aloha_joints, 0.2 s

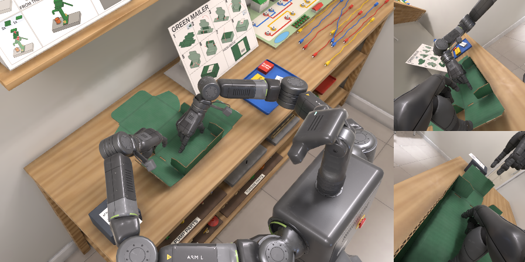R joints 85 24 -71 78 98 -71 -43, 546 -18 832, 1 0 -100, -2 100 0, 73, tips 15 -13 121, 15 106 123, 6 43 74, -9 40 66, -21 39 60. L joints 111 49 -92 85 131 -68 -53, 532 166 964, 2 -13 -99, -9 99 -13, 48, tips 15 -4 125, 15 -90 126, 7 -44 74, -10 -40 66, -21 -39 59. Torso joints 184. Base. Camera -11 593 2018, 39 -45 -81, -74 -67 2
[1.935, 0.855, -1.599, 1.487, 2.283, -1.190, -0.917, 0.50, 0.015, -0.004, 0.125, 0.015, -0.090, 0.126, 0.007, -0.044, 0.074, -0.010, -0.040, 0.066, -0.021, -0.039, 0.059, 1.480, 0.421, -1.245, 1.358, 1.715, -1.239, -0.757, 0.76, 0.015, -0.013, 0.121, 0.015, 0.106, 0.123, 0.006, 0.043, 0.074, -0.009, 0.040, 0.066, -0.021, 0.039, 0.060, 0.184, 0.000, 0.000, 0.000]

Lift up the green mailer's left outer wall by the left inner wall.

[1.892, 0.920, -1.599, 1.511, 2.285, -1.180, -0.964, 0.51, 0.015, -0.002, 0.125, 0.015, -0.091, 0.125, 0.006, -0.044, 0.074, -0.010, -0.040, 0.066, -0.021, -0.039, 0.060, 1.442, 0.427, -1.252, 1.355, 1.713, -1.215, -0.778, 0.60, 0.018, -0.006, 0.124, 0.017, 0.107, 0.122, 0.006, 0.043, 0.074, -0.009, 0.040, 0.066, -0.021, 0.039, 0.059, 0.184, 0.000, 0.000, 0.000]
